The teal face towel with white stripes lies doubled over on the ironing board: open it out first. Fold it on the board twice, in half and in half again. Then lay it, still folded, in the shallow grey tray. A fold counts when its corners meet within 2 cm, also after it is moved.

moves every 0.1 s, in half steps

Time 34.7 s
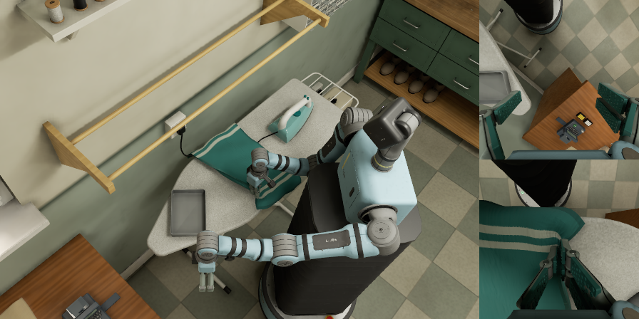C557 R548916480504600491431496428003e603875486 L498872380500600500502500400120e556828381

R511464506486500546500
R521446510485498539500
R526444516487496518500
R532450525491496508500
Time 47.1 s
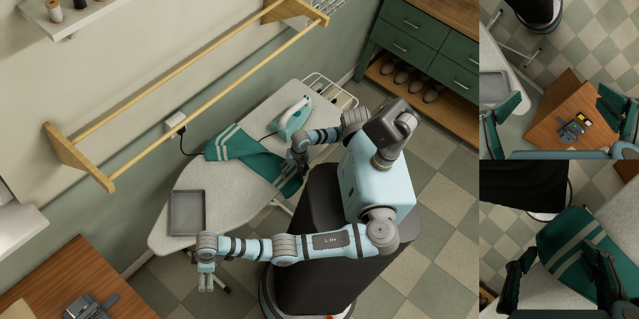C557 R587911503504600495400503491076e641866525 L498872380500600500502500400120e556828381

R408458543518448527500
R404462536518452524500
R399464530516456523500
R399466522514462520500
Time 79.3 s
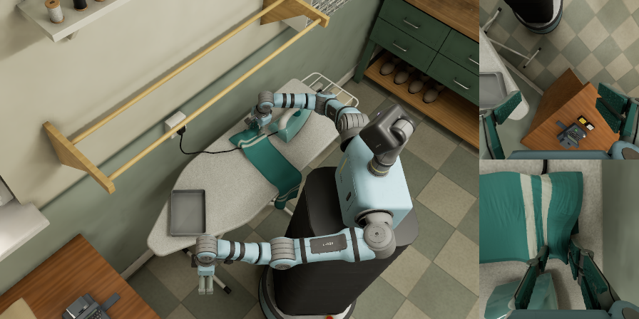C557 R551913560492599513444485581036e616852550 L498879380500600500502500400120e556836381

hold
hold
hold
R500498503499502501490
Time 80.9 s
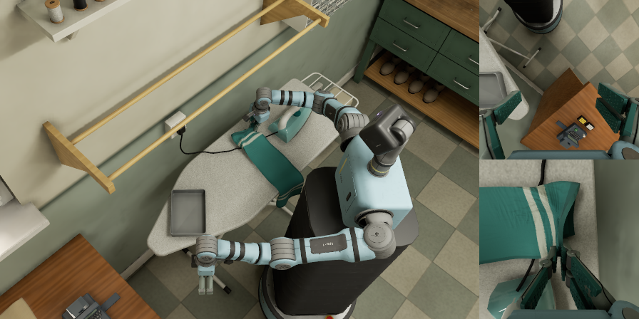C557 R549910560494600508443490582005e612852550 L498879380500600500502500400120e556836381

hold
hold
hold
hold
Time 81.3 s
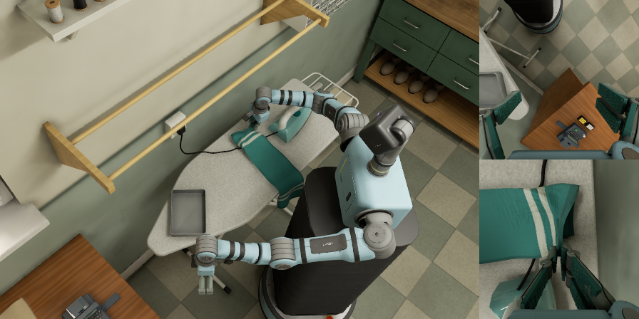C557 R549909560494600508443490582005e612852550 L498879380500600500502500400120e556836381

hold
hold
hold
hold
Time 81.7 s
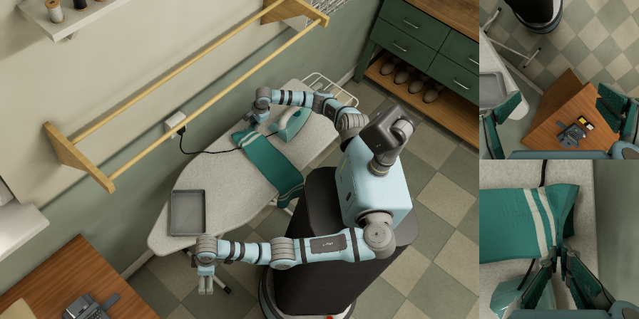C557 R549909560494600508443490582005e612852550 L498879380500600500502500400120e556836381

hold
hold
hold
hold
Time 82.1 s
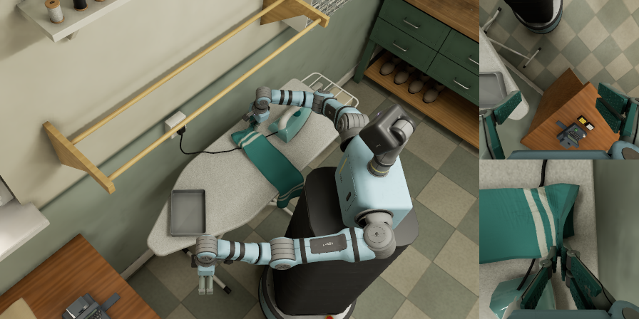C557 R549909560494600508443490582005e612852550 L498879380500600500502500400120e556836381

hold
hold
hold
hold
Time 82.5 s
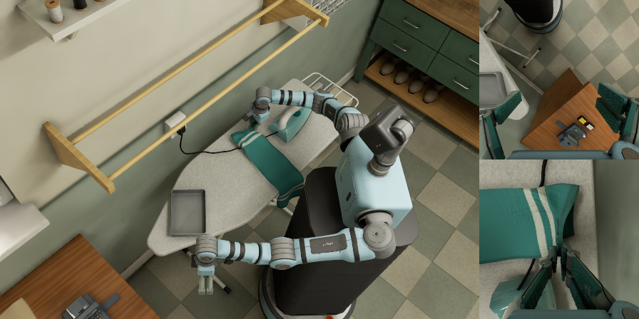C557 R549909560494600508443490582005e612852550 L498879380500600500502500400120e556836381

hold
hold
hold
hold
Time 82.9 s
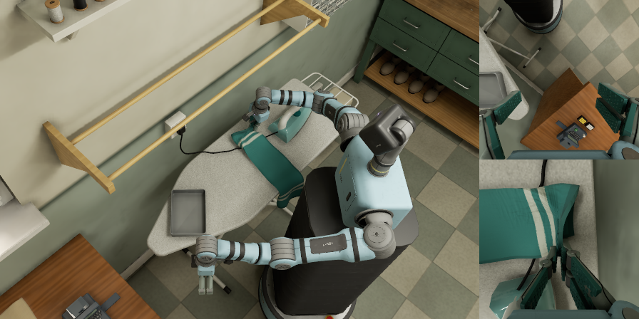C557 R549909560494600508443490582005e612852550 L498879380500600500502500400120e556836381

hold
hold
hold
hold
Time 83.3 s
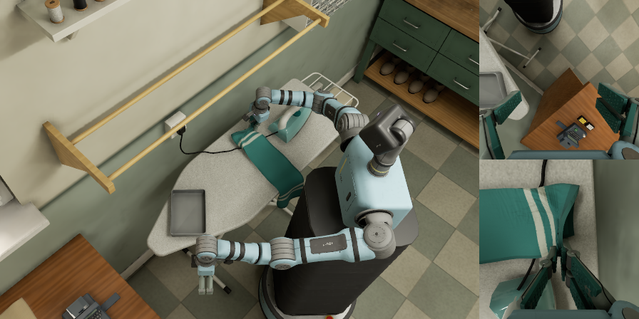C557 R549909560494600508443490582005e612852550 L498879380500600500502500400120e556836381

hold
hold
hold
hold
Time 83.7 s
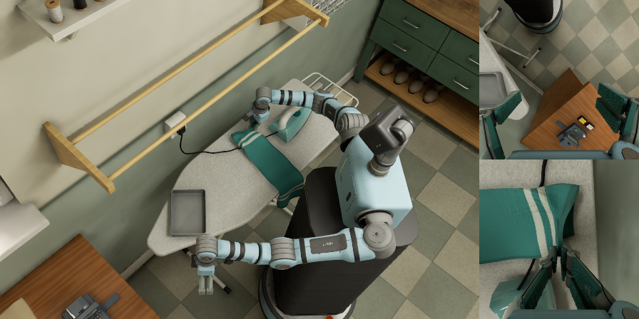C557 R549909560494600508443490582005e612852550 L498879380500600500502500400120e556836381

R488498487503488503500
R475498474504478504500
R467498465506472503500
R471500470506472503500
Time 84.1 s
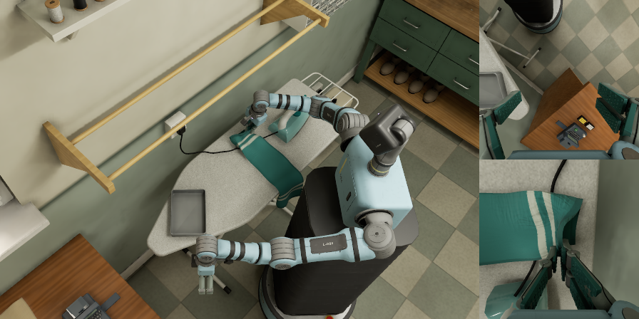C557 R545909556492599509434488574005e609855547 L498879380500600500502500400120e556836381

R485508487503482503500
R501518504
R511524514
R510524516500500500515
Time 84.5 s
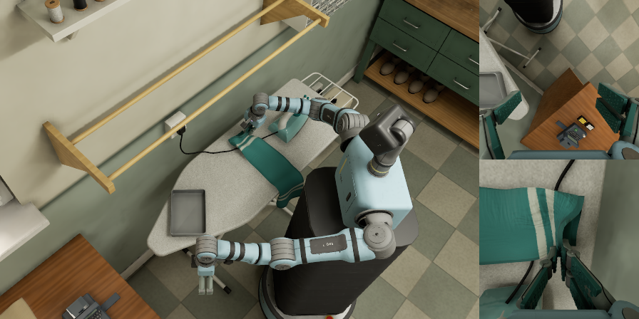C557 R543912556489599510429486568005e609857545 L498879380500600500502500400120e556836381

R501518516
R491508517500500500535
R483496517
R481494518501500499530
